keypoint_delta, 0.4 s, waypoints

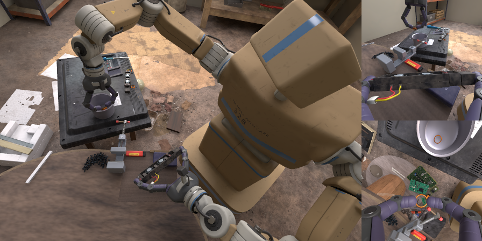R -226 560 422, 2 97 -23, 72 14 68, 14, tips 0 -16 130, 0 15 130. L 2 536 204, -59 41 70, 76 0 65, 126, tips 0 88 137, 0 -85 138. Camera 1121, 10 82 57, 99 -13 0

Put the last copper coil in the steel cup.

R455543567504504522483499503t500503499i500496498 L500500500t500465512i500555510
